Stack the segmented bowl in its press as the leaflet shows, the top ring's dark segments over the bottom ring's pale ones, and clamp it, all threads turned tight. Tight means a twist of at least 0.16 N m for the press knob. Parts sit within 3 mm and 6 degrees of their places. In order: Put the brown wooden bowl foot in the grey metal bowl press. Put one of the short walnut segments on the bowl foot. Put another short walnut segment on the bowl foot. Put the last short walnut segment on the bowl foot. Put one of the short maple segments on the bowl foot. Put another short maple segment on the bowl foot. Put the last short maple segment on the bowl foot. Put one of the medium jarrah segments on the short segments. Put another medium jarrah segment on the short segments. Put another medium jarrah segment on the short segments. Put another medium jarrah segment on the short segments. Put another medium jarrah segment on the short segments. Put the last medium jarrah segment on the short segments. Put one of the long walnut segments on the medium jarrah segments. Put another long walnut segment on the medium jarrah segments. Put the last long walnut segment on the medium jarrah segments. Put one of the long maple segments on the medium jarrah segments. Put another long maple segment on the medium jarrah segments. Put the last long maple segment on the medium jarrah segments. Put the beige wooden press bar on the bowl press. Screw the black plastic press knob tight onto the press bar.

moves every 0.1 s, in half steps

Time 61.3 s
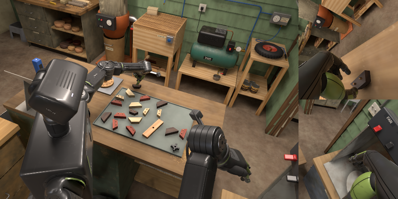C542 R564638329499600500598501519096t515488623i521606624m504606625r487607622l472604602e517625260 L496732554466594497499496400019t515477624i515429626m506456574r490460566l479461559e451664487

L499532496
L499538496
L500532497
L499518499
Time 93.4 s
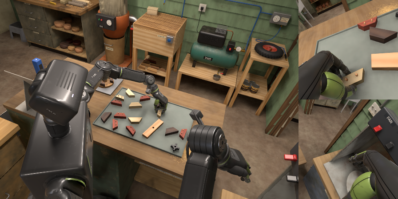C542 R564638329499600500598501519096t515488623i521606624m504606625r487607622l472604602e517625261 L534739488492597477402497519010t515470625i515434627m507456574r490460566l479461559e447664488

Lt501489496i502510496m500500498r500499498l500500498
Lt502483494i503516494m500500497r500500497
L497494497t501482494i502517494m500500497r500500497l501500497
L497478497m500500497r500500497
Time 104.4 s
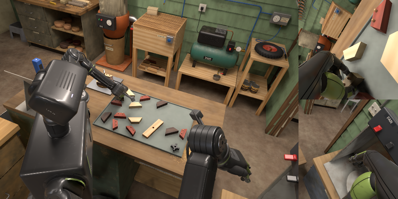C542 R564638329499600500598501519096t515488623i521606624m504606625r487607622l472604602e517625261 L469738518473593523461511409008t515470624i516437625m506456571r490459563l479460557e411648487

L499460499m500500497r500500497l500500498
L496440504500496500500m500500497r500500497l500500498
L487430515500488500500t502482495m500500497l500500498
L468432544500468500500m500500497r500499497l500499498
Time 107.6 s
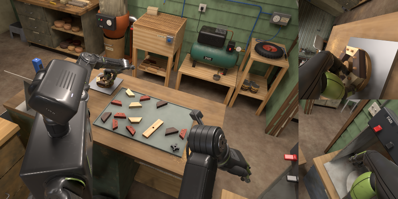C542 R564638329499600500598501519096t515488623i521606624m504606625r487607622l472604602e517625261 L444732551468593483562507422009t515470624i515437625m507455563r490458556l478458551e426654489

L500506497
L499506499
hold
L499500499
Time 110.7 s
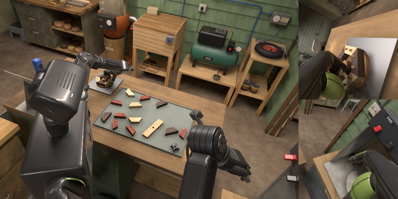C542 R564638329499600500598501519096t515488623i521606624m504606625r487607622l472604602e517625261 L444733550467593485558507419018t516476625i515430625m507456565r490458557l478459552e424654489

Lm500500506r500500504l501501502
L500496497t500499500m500501505r500500503l500500502
L500492497r500500502l500500502
L499480496
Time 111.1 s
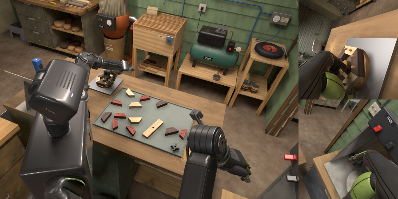C542 R564638329499600500598501519096t515488623i521606624m504606625r487607622l472604602e517625261 L444732550467593485558507419018t515476625i515430625m507457573r490459563l478460557e424654489

L499464496m500500501r500500502l500500502
L504446496500504500500r500500502
L517436495500512500500t500502500i500499500
L553446486499534499500r500501501l501501501
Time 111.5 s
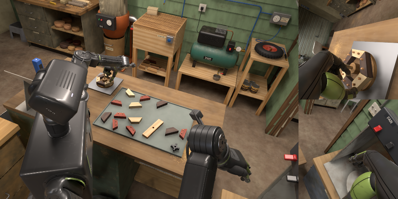C542 R564638329499600500598501519096t515488623i521606624m504606625r487607622l472604602e517625261 L446722550466593486555507417018t515476625i515429625m507457574r490459565l478460559e420651489

L587464476499554499500
L611476466499566499500
L621484457499570499500
L623492450499568499500
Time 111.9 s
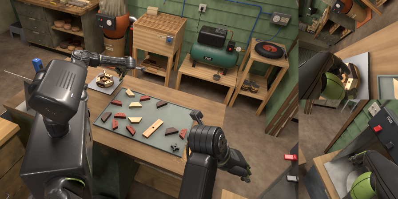C542 R564638329499600500598501519096t515488623i521606624m504606625r487607622l472604602e517625261 L465717545464593499519506402020t515478625i515429625m507457574r490460566l479461559e420651489

L618494444499564499500
L613496440497562500500
L609498435499558499500
L608500431499556499500
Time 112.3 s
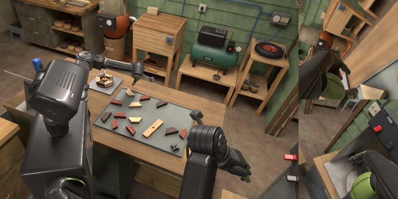C542 R564638329499600500598501519096t515488623i521606624m504606625r487607622l472604602e517625261 L491716534467593514471505404020t515478625i515429625m507457574r490460566l479461559e426653489

L607500424497556500500
L603500419497556500500
L599502415499556499500e545504501
L594504411499554499500
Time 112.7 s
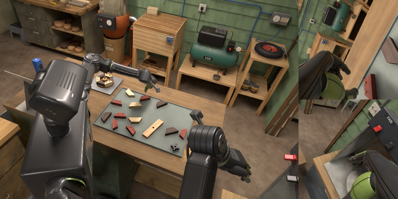C542 R564638329499600500598501519096t515488623i521606624m504606625r487607622l472604602e517625261 L517717515477594526430503428020t515478625i515429625m507457574r490460566l479461559e435655490

L593502409499552499500
L585504406497552500500
L582504403497552500500
L581506396497552500500
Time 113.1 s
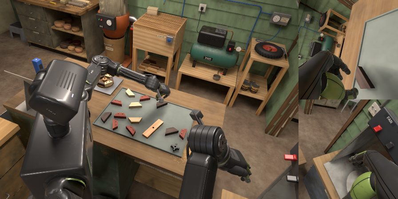C542 R564638329499600500598501519096t515488623i521606624m504606625r487607622l472604602e517625261 L537719495488594532408502461020t515478625i515429625m507457574r490460566l479461559e446657488

L575508396499550501500
L571508392500552500500e558512483
L567510390499552499500e559510480
L560512391497550500500e559510478
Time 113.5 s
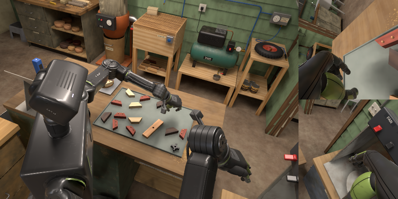C542 R564638329499600500598501519096t515488623i521606624m504606625r487607622l472604602e517625261 L554721472501594533400501499020t515478625i515429625m507457574r490460566l479461559e459660485

L553516393499550501500e559510475
L545518402500546500500e555512473
L535520418500538500500e547510474
L524524438499528501500e533512480
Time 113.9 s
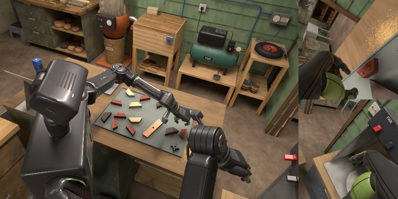C542 R564638329499600500598501519096t515488623i521606624m504606625r487607622l472604602e517625261 L565726451510594531405500532020t515478625i515429625m507457574r490460566l479461559e471662480

L514524459499518499500e527514482
L505514479499508499500e513510490
L499502493
hold
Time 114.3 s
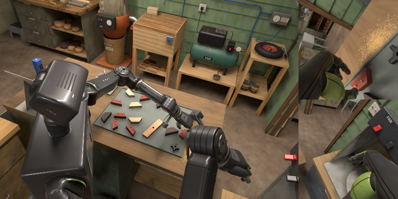C542 R564638329499600500598501519096t515488623i521606624m504606625r487607622l472604602e517625261 L567729446513595530408500540020t515478625i515429625m507457574r490460566l479461559e474664477

L497498500
hold
hold
L499498501
hold
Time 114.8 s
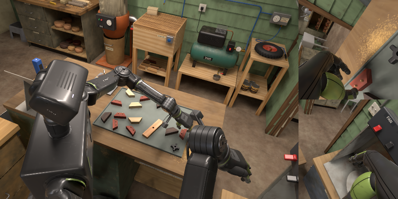C542 R564638329499600500598501519096t515488623i521606624m504606625r487607622l472604602e517625261 L567729446513595530408500540020t515478625i515429625m507457574r490460566l479461559e474664478

hold
L499498499
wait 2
L499510499500502500500
L499522499
L499526499
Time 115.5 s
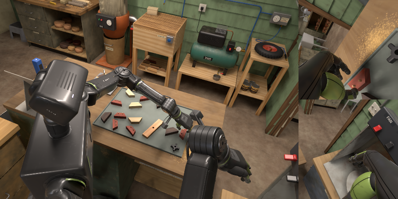C542 R564638329499600500598501519096t515488623i521606624m504606625r487607622l472604602e517625261 L567732446513595530409500541020t515478625i515429625m507457574r490460566l479461559e474665477

L499526499
L499524499
L499520499t500496500i500504500
L496512498t500494499i500505499
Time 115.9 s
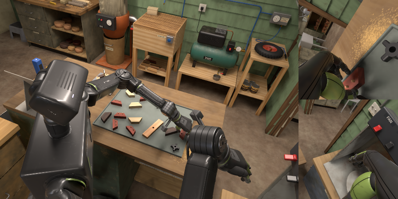C542 R564638329499600500598501519096t515488623i521606624m504606625r487607622l472604602e517625261 L567738445513595529409500541019t515477625i515430625m507457574r490460566l479461559e475668476

L494504500t501488498i501510498m500500497r500500498l500499498
Lt501483496i502515496r500500497l501500497
Lt501484496i502516496m500500497r500500497l501500497
Lt501484496m500500497r500500497l501500498
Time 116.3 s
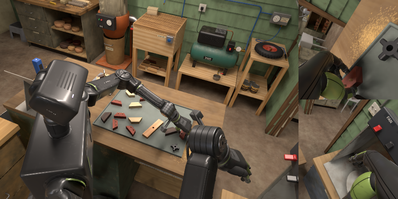C542 R564638329499600500598501519096t515488623i521606624m504606625r487607622l472604602e517625261 L567738446513595529409500540013t515473624i516433625m507457571r490460564l479461557e474668476

Lm500500497r500500497l500500498
Lm500500497r500500497l500500498
Lm500500497r500500497l500500498
hold
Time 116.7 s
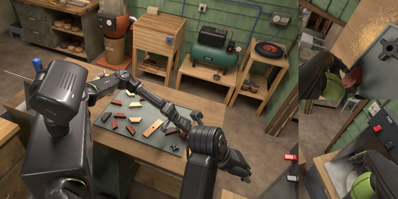C542 R564638329499600500598501519096t515488623i521606624m504606625r487607622l472604602e517625261 L567738446513595529409500540013t515473624i515433625m507457567r491460560l479461554e474668476

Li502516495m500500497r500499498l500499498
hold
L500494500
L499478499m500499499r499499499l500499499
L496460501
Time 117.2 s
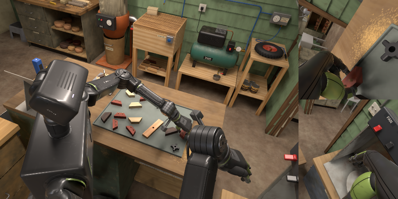C542 R564638329499600500598501519096t515488623i521606624m504606625r487607622l472604602e517625261 L567735446513595529409500540013t515473624i515433625m507456564r490459557l479459552e474668476

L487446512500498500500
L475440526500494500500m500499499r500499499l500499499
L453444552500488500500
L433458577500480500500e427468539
